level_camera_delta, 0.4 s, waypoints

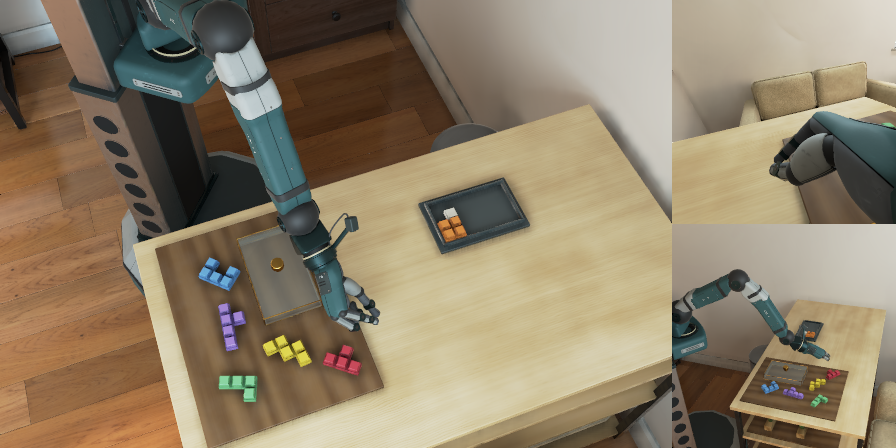R 39 1305 579, 73 66 -17, -23 0 -97, 0, tips 15 37 125, 16 52 126, 7 43 74. Base. Camera 1372, -2 86 51, 100 2 0

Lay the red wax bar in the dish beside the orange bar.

R473497472500500500525t500479499i498525499m500500500 B501500500
